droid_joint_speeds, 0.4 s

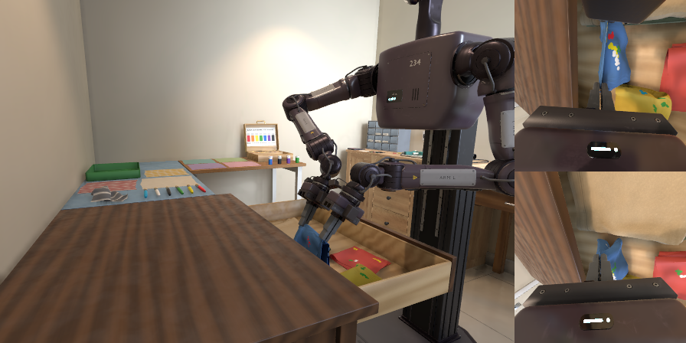R joints 69 33 -115 105 -30 -52 49, 456 -65 129, 54 10 -84, -84 0 -54, 2. L joints -8 11 -37 105 22 -60 -75, 457 50 129, 54 -11 -84, -84 0 -54, 3. Torso joints 745. Base. Camera 940 688 451, -39 -91 -17, -92 39 0

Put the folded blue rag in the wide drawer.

[-0.08, -0.02, 0.04, 0.03, -0.19, 0.06, 0.17, 1.00, -0.13, 0.01, 0.03, 0.07, -0.05, -0.12, 0.02, 1.00, -0.001, 0.000, 0.000, 0.000]
